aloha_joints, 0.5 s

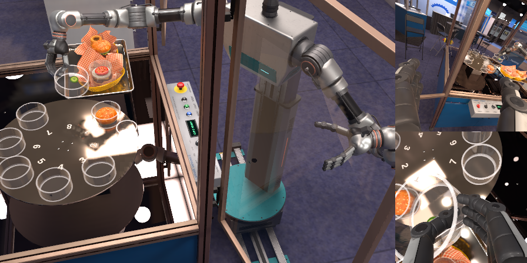R joints 69 55 -41 55 84 -82 56, 712 -620 1159, 46 31 -83, 46 -88 -7, 1, tips 0 -11 144, 23 2 144, 0 8 146, -23 9 146. L joints -9 49 55 99 -60 84 -124, 416 527 1335, 71 -69 -14, -64 -72 28, 126, tips 0 76 145, 23 -74 147, 0 -74 147, -23 -74 147. Torso joints 838. Base. Camera 1457 948 2404, -52 -49 -70, -70 71 2
[-0.154, 0.856, 0.964, 1.726, -1.055, 1.467, -2.158, 1.00, 0.000, 0.076, 0.145, 0.023, -0.074, 0.147, 0.000, -0.074, 0.147, -0.023, -0.074, 0.147, 1.198, 0.955, -0.718, 0.964, 1.461, -1.424, 0.979, 0.01, 0.000, -0.011, 0.144, 0.023, 0.002, 0.144, 0.000, 0.008, 0.146, -0.023, 0.009, 0.146, 0.838, 0.000, 0.000, 0.000]

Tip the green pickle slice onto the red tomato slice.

[-0.154, 0.856, 0.964, 1.724, -1.055, 1.469, -2.160, 1.00, 0.000, 0.076, 0.145, 0.023, -0.074, 0.147, 0.000, -0.074, 0.147, -0.023, -0.074, 0.147, 1.337, 0.934, -0.786, 0.823, 1.416, -1.627, 0.571, 0.00, 0.000, 0.010, 0.132, 0.023, -0.005, 0.140, 0.000, -0.005, 0.140, -0.023, -0.004, 0.140, 0.838, 0.000, 0.000, 0.000]
